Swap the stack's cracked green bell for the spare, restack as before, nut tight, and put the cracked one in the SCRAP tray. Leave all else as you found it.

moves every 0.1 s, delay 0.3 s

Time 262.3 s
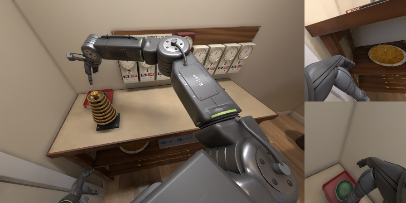C544 R421568365472595486447497585081t514482600i518597601m504600603r492532549l482532545e519529332 L434651269535590525560499420080t513510603i518411604m503411605r489410602l476412586e450620167 E467544

R510467484
R506482491
R503493496
hold
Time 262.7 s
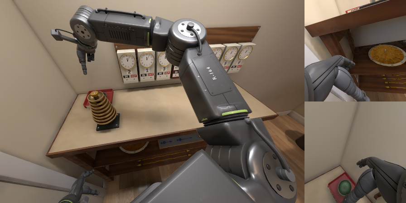C544 R426550357472595486447497585081t514482600i518597601m504600603r492532549l482532545e525520330 L434651269535590525560499420080t513510603i518411604m503411605r489410602l476412586e450620167 E467544

hold
hold
hold
hold
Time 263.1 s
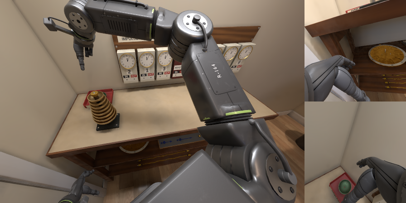C544 R428545355472595485447498585081t514482600i518597601m504600603r492532549l482532545e527517329 L434651269535590525560499420080t513510603i518411604m503411605r489410602l476412586e450620167 E467544

hold
hold
hold
hold
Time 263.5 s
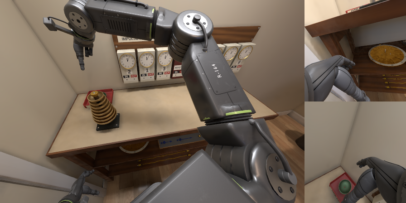C544 R428545355472595485447498585081t514482600i518597601m504600603r492532549l482532545e527517329 L434651269535590525560499420080t513510603i518411604m503411605r489410602l476412586e450620167 E467544

hold
hold
hold
hold
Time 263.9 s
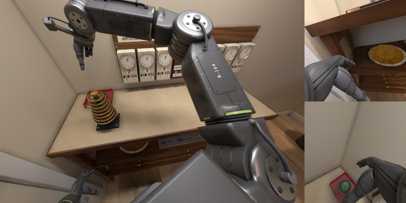C544 R428545355472595485447498585081t514482600i518597601m504600603r492532549l482532545e527517329 L434651269535590525560499420080t513510603i518411604m503411605r489410602l476412586e450620167 E467544

done
